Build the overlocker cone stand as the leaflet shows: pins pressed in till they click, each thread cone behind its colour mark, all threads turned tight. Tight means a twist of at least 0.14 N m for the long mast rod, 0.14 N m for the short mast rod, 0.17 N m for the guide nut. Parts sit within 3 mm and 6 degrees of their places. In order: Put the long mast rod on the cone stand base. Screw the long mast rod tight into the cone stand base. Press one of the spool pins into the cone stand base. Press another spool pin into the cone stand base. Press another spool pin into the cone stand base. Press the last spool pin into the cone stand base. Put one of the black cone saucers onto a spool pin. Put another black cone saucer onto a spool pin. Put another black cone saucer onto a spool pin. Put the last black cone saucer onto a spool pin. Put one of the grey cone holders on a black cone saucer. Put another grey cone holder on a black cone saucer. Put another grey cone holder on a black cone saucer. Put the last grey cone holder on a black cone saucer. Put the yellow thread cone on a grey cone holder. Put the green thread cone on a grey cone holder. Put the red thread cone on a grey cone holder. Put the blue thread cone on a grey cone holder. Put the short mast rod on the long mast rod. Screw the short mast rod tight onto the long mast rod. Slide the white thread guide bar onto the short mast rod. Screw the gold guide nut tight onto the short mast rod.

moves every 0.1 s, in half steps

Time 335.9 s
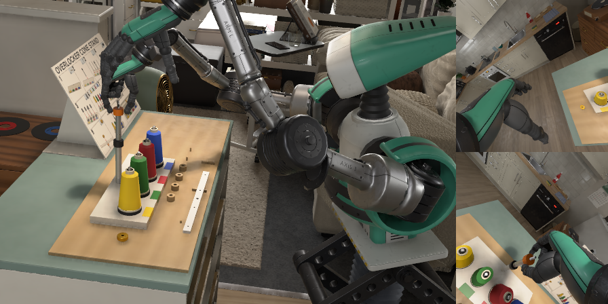C525 R443631584498600502401498487015t519525624i516567626m506545570r490542562l478541556e517633633 L468583499499600501599501515096t515512623i521394624m504394625r487393622l472396602e536601474

Rt484504500i514497500
Rt484507500i515493500
Rt491509499i508491499
Rt502512499i498488498
Rt511516498i492484495
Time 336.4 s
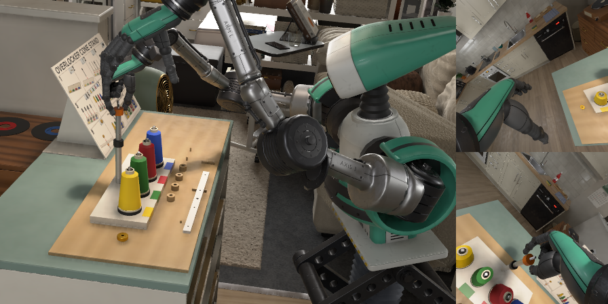C525 R443631584498600502401498487002t502534624i531558625m506545570r490542562l478541556e517633633 L467583499499600501599501515096t515512623i521394624m504394625r487393622l472396602e536601474

Rt513516497i491484494
Rt515510498i493487495
Ri492487495
Rt515510497i492487494
Rt514512495i491486493
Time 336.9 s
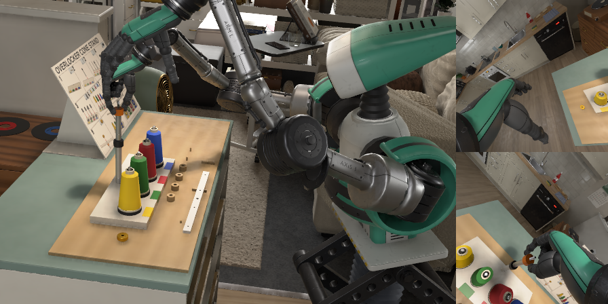C525 R443631584498600502401498487003t506533624i527559626m506545570r490542562l478541556e517633633 L468583499499600501599501515096t515512623i521394624m504394625r487393622l472396602e536601474

Rt514514494
Rt513516494i494483493
Rt512518494i496482493
hold
Rt508520493
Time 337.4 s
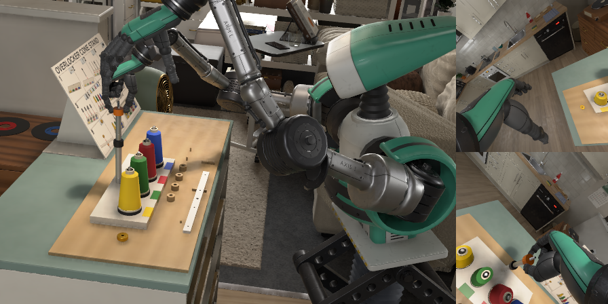C525 R443631584498600502401498487010t517529624i516563626m506545570r490542562l478541556e517633633 L467583499499600501599501515096t515512623i521394624m504394625r487393622l472396602e536601474

Rt502499500i499502500
Rt501496500i499504500
Rt500495499i500504499
Rt494497499i506502499
Rt486501500i512498500
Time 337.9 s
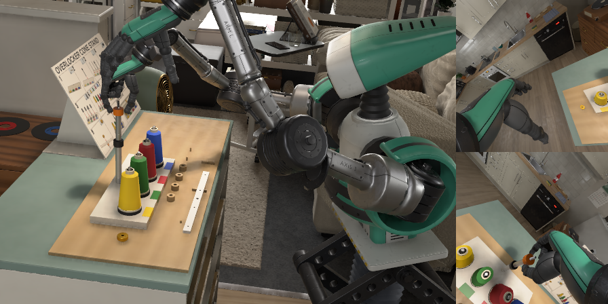C525 R443631584498600502401498487016t518525624i516567625m506545570r490542562l478541556e517633633 L468583499499600501599501515096t515512623i521394624m504394625r487393622l472396602e536601474

Rt483506500i516494500
Rt487509500i511492500
Rt498511500i503490499
Rt508514499i494486497
Rt513516497i490483494
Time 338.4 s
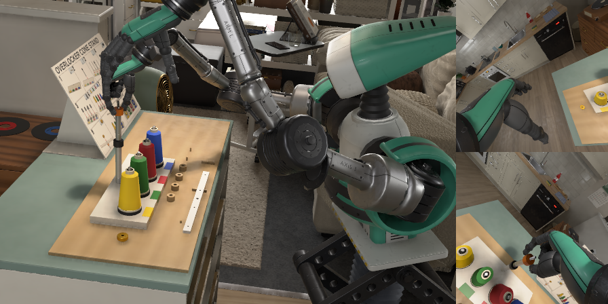C525 R443631584498600502401498487001t503535624i531557625m506545570r490542562l478541556e517633633 L468583499499600501599501515096t515512623i521394624m504394625r487393622l472396602e536601474

Rt515510498i492487495
Rt515510498
Rt515511497i493487494
Rt515513495i492486493
Rt515515495i492486493
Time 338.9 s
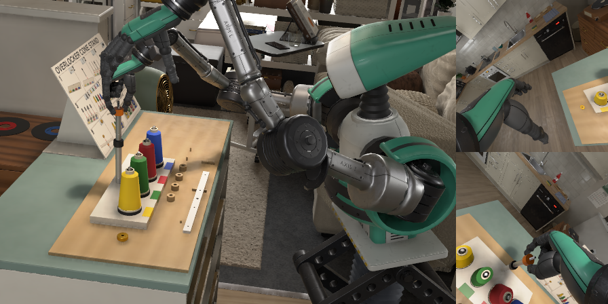C525 R443631584498600502401498487005t507532624i527559626m506545570r490542562l478541556e517633633 L467583499499600501599501515096t515512623i521394624m504394625r487393622l472396602e536601474

Rt514517494i493484493
Rt512518493i494483493
Rt511519493
hold
Rt504500500i497501500
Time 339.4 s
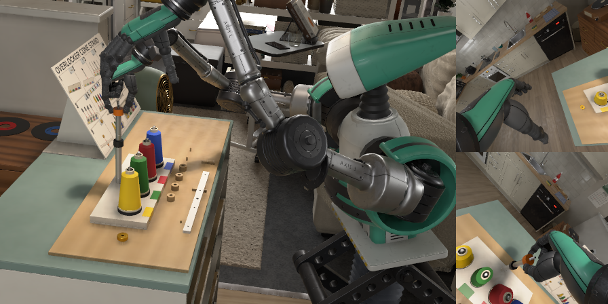C525 R442631584498600502401498487010t517529624i517563626m506545570r490542562l478541556e517633633 L467583499499600501599501515096t515512623i521394624m504394625r487393622l472396602e536601474

Rt503497500i498504500
Rt501496500i498504500
Rt496497499i502503499
Rt489500499i510500499
Rt484504500i515496500
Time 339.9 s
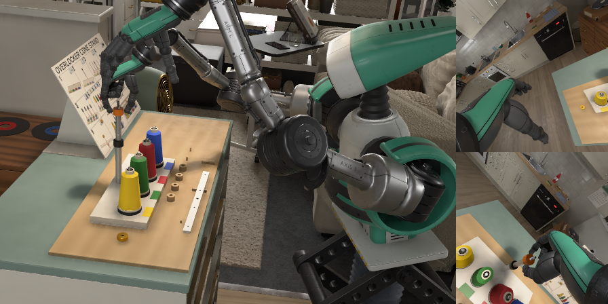C525 R443631584498600502401498487016t514525624i519567625m506545570r490542562l478541556e517633633 L468583499499600501599501515096t515512623i521394624m504394625r487393622l472396602e536601474

Rt485507500i514493500
Rt493509500i506491500
Rt504513499i497487498
Rt512516498i491483495
Rt515511498
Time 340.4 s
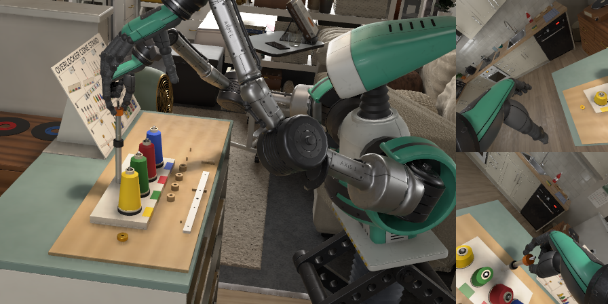C525 R443631584498600502401498487001t503535624i530557625m506545570r490542562l478541556e517633633 L468583499499600501599501515096t515512623i521394624m504394625r487393622l472396602e536601474

Ri492487495
Rt515511497i492487494
Rt514512496i492486493
Rt514514495i492485493
Rt514516494
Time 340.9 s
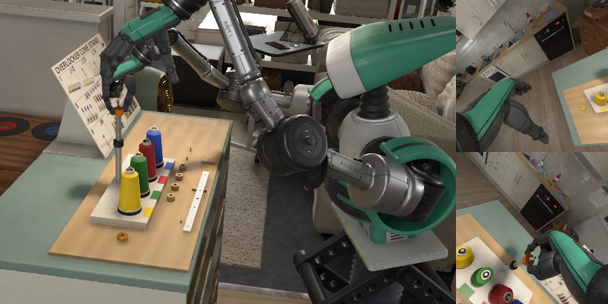C525 R442631584498600502401498487006t508531624i525560626m506545570r490542562l478541556e517633633 L467583499499600501599501515096t515512623i521394624m504394625r487393622l472396602e536601474

Ri494484493
Rt512519493i496482493
Rt510520493
Rt505500499i496500499
Rt503498500i498502500
